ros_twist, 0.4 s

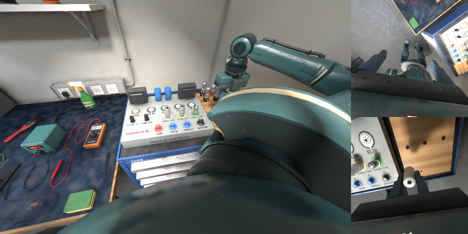R 191 -515 151, 0 -1 -100, -63 -77 1, 28. L 360 142 490, 0 0 -100, 0 -100 0, 110. Base. Head -49 44. Camera 82 -62 457, 46 -54 -70, -76 -65 0

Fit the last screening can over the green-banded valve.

right_twist: {linear: {x: 0.190, y: 0.117, z: 0.046}, angular: {x: 0.00, y: 0.00, z: 0.00}}
right_gripper: {position: 0.000}
left_twist: {linear: {x: 0.000, y: 0.000, z: 0.000}, angular: {x: 0.00, y: 0.00, z: 0.00}}
left_gripper: {position: 0.110}
cmd_vel: {linear: {x: 0.000, y: 0.000}, angular: {z: 0.000}}
head: {pan: 0.00, tilt: 0.00}
